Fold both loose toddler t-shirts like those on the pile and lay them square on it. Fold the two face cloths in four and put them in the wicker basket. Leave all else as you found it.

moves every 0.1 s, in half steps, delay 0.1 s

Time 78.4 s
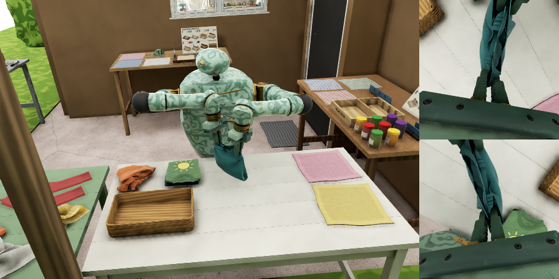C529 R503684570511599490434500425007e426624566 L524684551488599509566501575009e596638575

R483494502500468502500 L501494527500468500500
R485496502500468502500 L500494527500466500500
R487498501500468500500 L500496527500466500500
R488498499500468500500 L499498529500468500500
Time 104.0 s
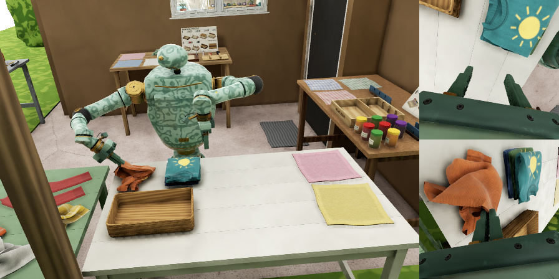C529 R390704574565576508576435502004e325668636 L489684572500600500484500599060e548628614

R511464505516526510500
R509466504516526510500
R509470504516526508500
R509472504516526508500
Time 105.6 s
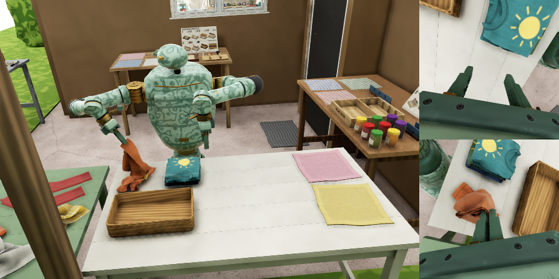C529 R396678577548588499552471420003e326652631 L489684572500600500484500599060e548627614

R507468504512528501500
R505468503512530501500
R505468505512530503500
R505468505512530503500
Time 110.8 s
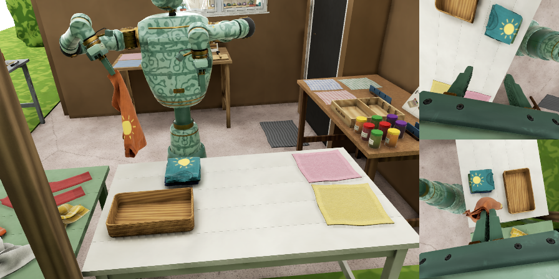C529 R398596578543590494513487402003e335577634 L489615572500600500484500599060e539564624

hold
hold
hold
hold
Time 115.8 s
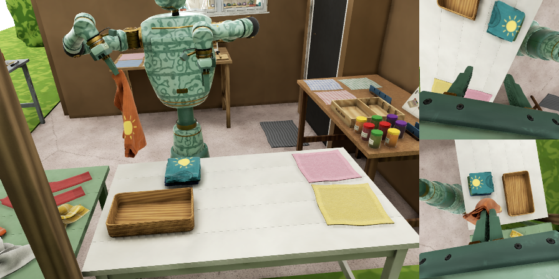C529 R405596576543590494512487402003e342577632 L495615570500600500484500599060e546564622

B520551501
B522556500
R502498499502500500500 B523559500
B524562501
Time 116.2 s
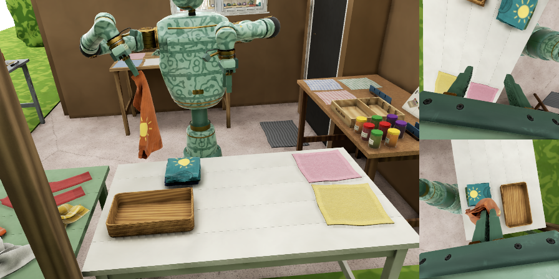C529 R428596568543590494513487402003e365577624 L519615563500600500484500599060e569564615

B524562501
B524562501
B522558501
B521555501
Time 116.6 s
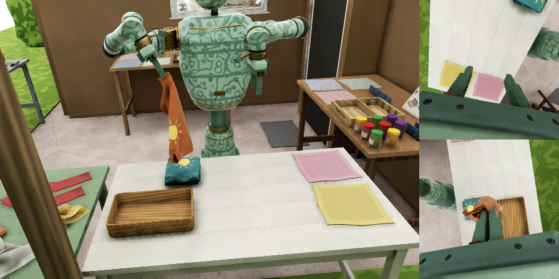C529 R457596559543590495513488402003e393577615 L547615554500600500484500599060e597564607

B519549501
B517542500
B514534500
B510526500
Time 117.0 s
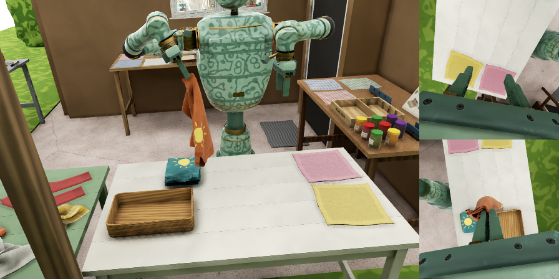C529 R480596552543590495513488402003e416577608 L571615547500600500484500599060e620564600

B506516501
B503507500
hold
hold
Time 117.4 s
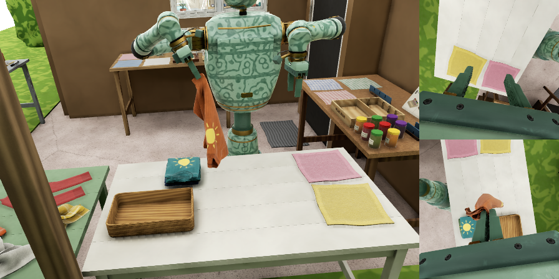C529 R488596550543590495513488402003e424577605 L579615545500600500484500599060e628564597

hold
hold
hold
hold
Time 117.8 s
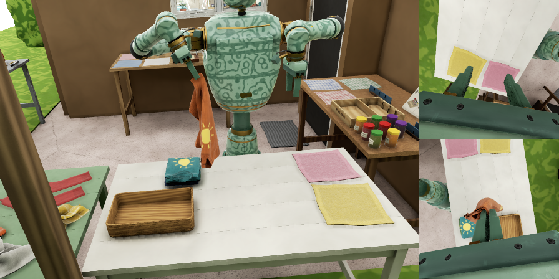C529 R487596550543590495513488402003e424577605 L578615545500600500484500599060e628564597

hold
hold
hold
hold
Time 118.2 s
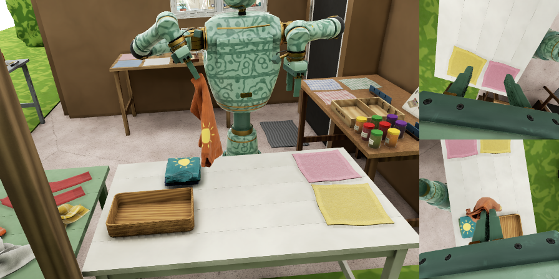C529 R487596550543590495513488402003e424577605 L578615545500600500484500599060e628564597

hold
hold
hold
hold
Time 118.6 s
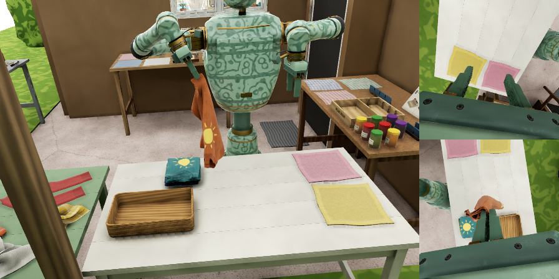C529 R487596550543590495513488402003e424577605 L578615545500600500484500599060e628564597

hold
hold
hold
hold
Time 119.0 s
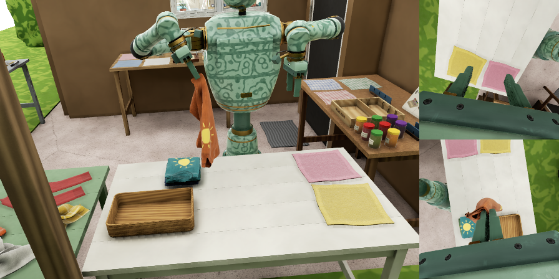C529 R487596550543590495513488402003e424577605 L578615545500600500484500599060e628564597

hold
hold
hold
hold
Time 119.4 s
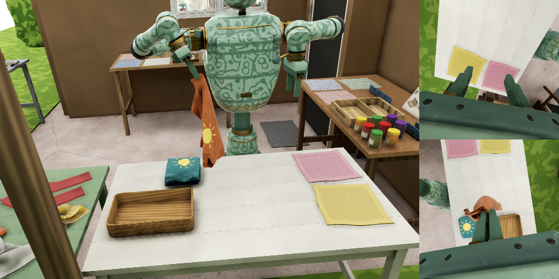C529 R487596550543590495513488402003e424577605 L578615545500600500484500599060e628564597

hold
hold
hold
hold
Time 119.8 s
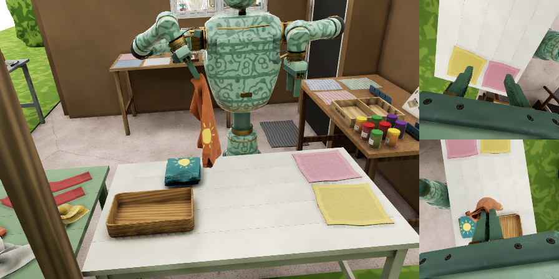C529 R487596550543590495513488402003e424577605 L578615545500600500484500599060e628564597

hold
hold
hold
hold
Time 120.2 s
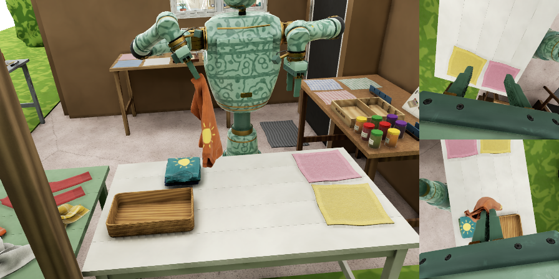C529 R487596550543590495513488402003e424577605 L578615545500600500484500599060e628564597

hold
hold
hold
hold
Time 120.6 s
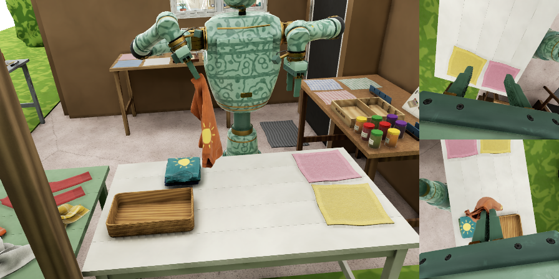C529 R487596550543590495513488402003e424577605 L578615545500600500484500599060e628564597

hold
hold
hold
hold
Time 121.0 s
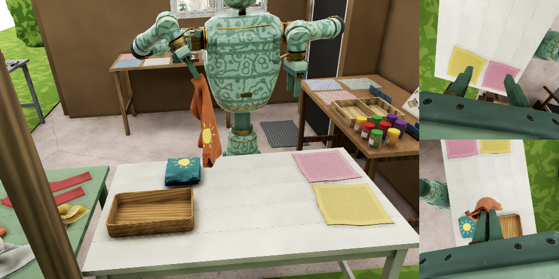C529 R487596550543590495513488402003e424577605 L578615545500600500484500599060e628564597

hold
hold
hold
R510502500 L503502503498500508500
R519504499 L509508506498502518500
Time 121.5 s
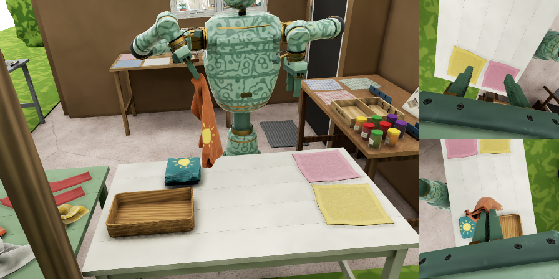C529 R487596550543590495513488402003e424577605 L578615545500600500484500599060e628564597

R530508497 L515512508497502528500
R536510497 L516514508496502534500
R538510497 L516514510495502536500
R536508497 L516514512498504534500
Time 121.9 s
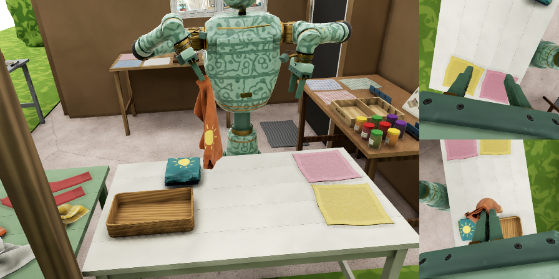C529 R493598549543590495513488402003e426578603 L580617546481598498485499599060e639571601

R534510496 L514514512498504534500
R536510497 L514514510495502536500
R536510495 L516514508495502536500
R538510495 L516514510495502536500
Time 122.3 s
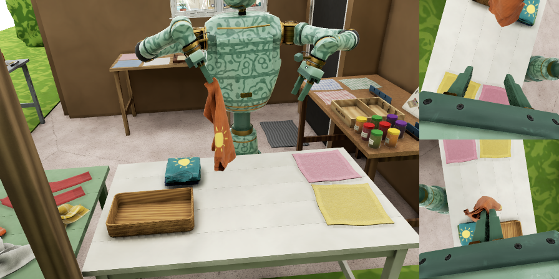C529 R501600548543590495513488402003e431579599 L583621548456590496487498599060e650581608

R536510497 L516514512497502536500
R534510496500502500500 L514514512498504534500
R534510496 L514514510496504534500
R536510497 L514514510495502536500
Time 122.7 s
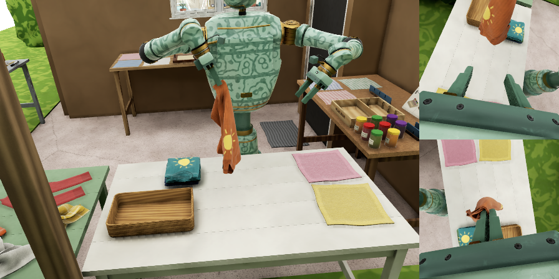C529 R509603547543590495513488402003e435580595 L587624551433574495490498599060e658591616

R536510497 L516514510495502536500
R538510497 L516514510495502536500
R536510495 L514514510497502536500
R534508496 L512514509498504534500
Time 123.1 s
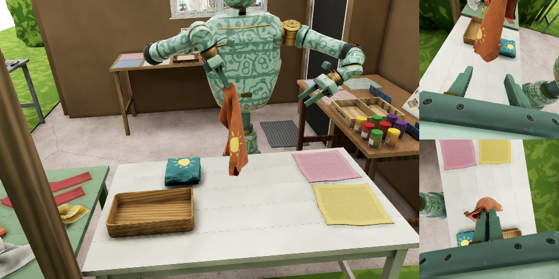C529 R517605546543590495513488402003e441581592 L590627553416554493492499600060e662600624

R526506496 L511512507496502526500
R517506498 L509508506498500518500
R508502502 L505502505500500510500e497518505
R501500502 L500500502
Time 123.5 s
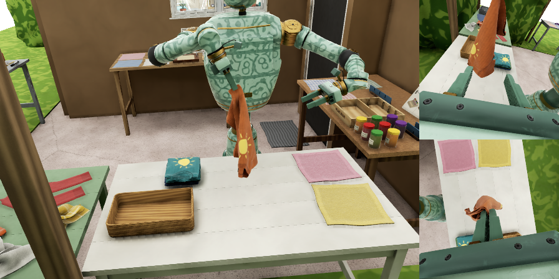C529 R523607545543590495513488402003e445581590 L593629554407535493493500600060e662607628

hold
hold
hold
hold
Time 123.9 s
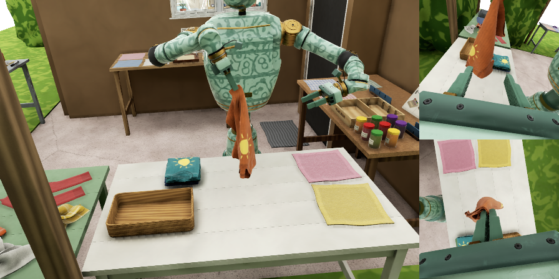C529 R523607545543590494513488402003e445581590 L593630554406534493493500600060e661608628

hold
hold
hold
L500498502
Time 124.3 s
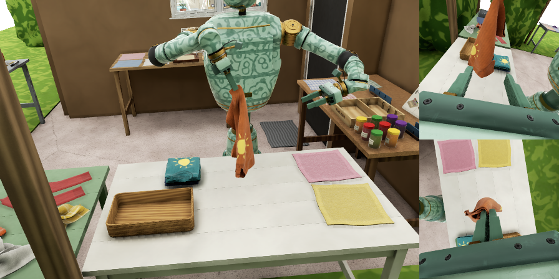C529 R523607545543590494513488402003e445581590 L593630554406534493493500600060e661608628

hold
L500498502
hold
hold
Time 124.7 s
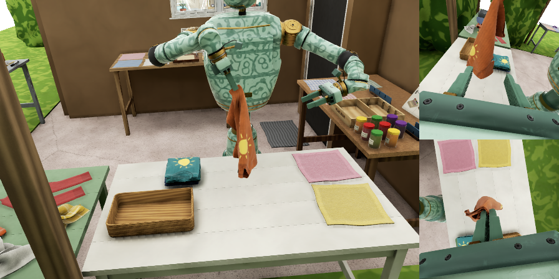C529 R523607545543590494513488402003e445581590 L593629554406534493493500600060e661608628

hold
hold
hold
hold
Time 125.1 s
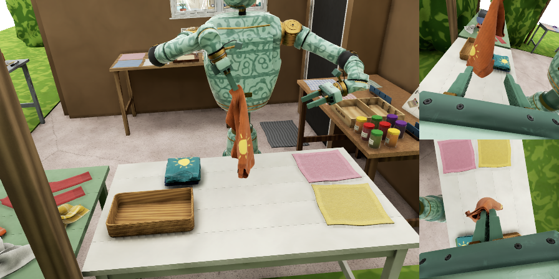C529 R523607545543590494513488402003e445581590 L593629554406534493493500600060e661608628

hold
hold
hold
hold
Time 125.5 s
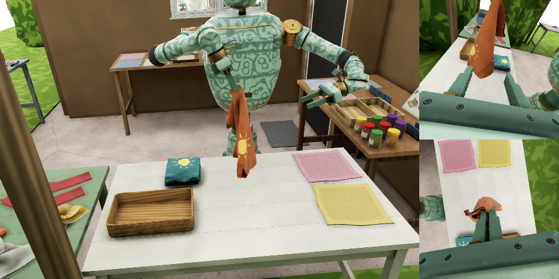C529 R523607545543590494513488402003e445581590 L593629554406534493493500600060e661608628

hold
hold
hold
hold
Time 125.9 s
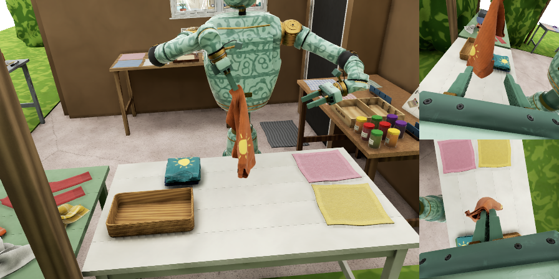C529 R523607545543590494513488402003e445581590 L593629554406534493493500600060e661608628

hold
hold
hold
hold
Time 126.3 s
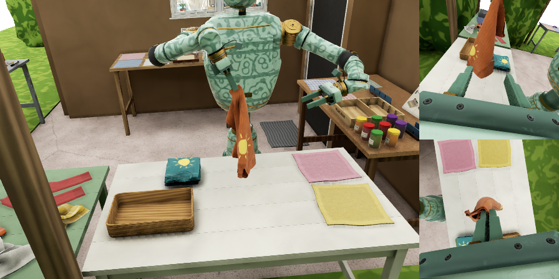C529 R523607545543590494513488402003e445581590 L593629554406534493493500600060e661608628

hold
R500498500500508500500 L491498502500498500484
R500498500500516500500 L485498502500496498500e499508504
R500498502500522500500 L479498503500494498500e499512506
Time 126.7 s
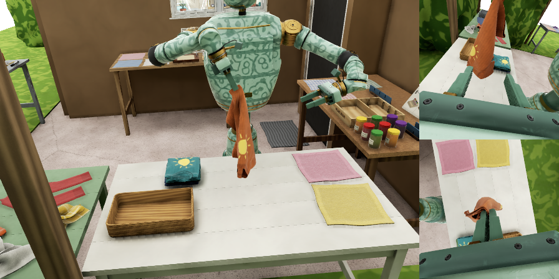C529 R523607544542590493509488401003e445581590 L591629554406534493492500600047e661608628

R500498502500526500500 L474496504500492498500e499510506
R501498502500528498500 L472496503500492498500
R500498502500530498500 L472496503500492498500
R500498500500530500500 L472496503499492498500
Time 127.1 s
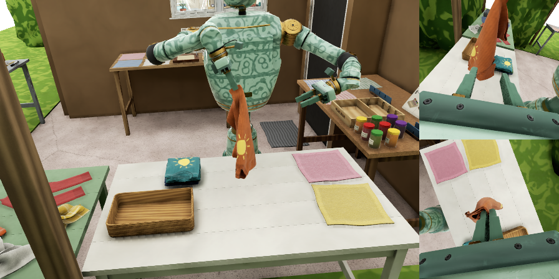C529 R523607545540590485489488401003e443580591 L586629555407536488487499599044e661610629

R500498500500530500500 L472494503499492498500
R501498502500528500500 L474494504500492498500
R500498502500528500500 L474496504500492498500
R500498500500528500500 L472496503500492498500
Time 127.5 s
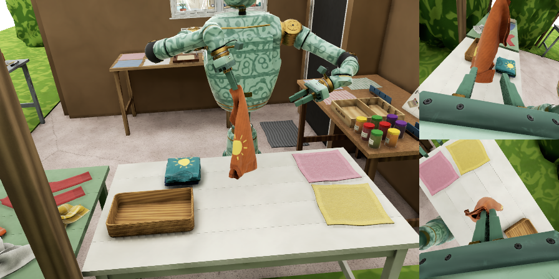C529 R523607545536590476468488406003e442578591 L580628555409537482480500598044e661610630

R500498500500528500500 L472496503500492498500
R500498502500530500500 L473494501500492498500
R500500502500530500500 L472494503500492498500
R500498500500528500500 L472496503500492498500
